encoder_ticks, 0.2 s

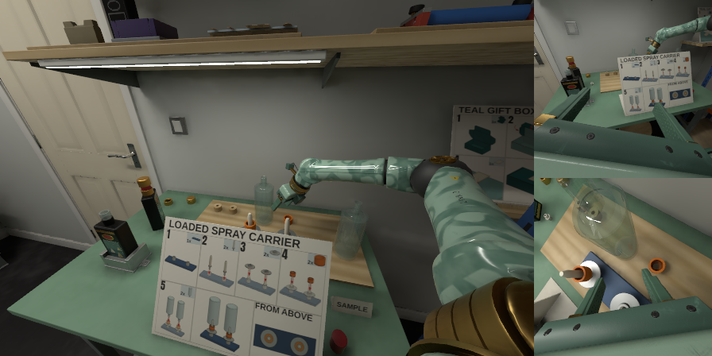R joints 111 71 -115 90 107 -54 32, 577 -437 156, 48 15 -86, 5 -99 -14, 64. L joints 3 47 20 132 -94 70 -70, 415 231 287, 48 -85 -22, -87 -42 -25, 110. Torso joints 307. Base. Head -36 28. Camera 152 -54 572, 71 -53 -46, -59 -80 0
3308,2852,735,3074,3270,1438,2414,64,2077,2586,2279,3548,981,2845,1249,110,307,0,0,2048,1634,2361

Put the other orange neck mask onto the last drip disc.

3279,2808,713,2975,3268,1403,2491,64,2078,2586,2278,3547,981,2845,1248,110,307,0,0,2048,1633,2361
